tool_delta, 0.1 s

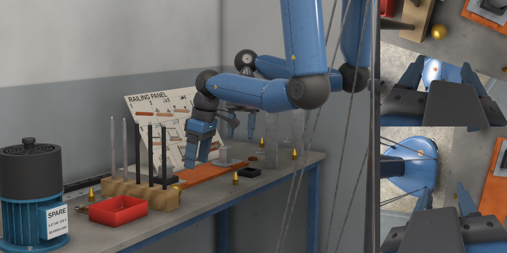R 148 307 1656, -10 95 -28, -95 0 32, 49. L 14 359 1535, -16 98 9, 46 0 89, 73. Base. Camera 483, 0 17 99, 100 1 0

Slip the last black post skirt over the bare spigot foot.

R501499500 L499500500 B501500500
